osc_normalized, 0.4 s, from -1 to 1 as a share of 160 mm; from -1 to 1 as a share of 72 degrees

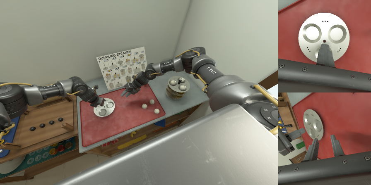R 559 -85 109, 10 67 -74, 4 -74 -67, 33. L 567 102 73, 17 -13 -98, -61 -79 0, 0. Base. Head -22 54. Camera 118 -27 746, 54 -22 -81, -37 -93 0

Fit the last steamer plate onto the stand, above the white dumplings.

[0.099, 0.379, -0.206, 0.086, 0.064, 0.063, 0.40, 0.024, 0.344, -0.134, 0.000, -0.002, -0.085, 0.99, 0.000, 0.000, 0.000, 0.000, 0.000]
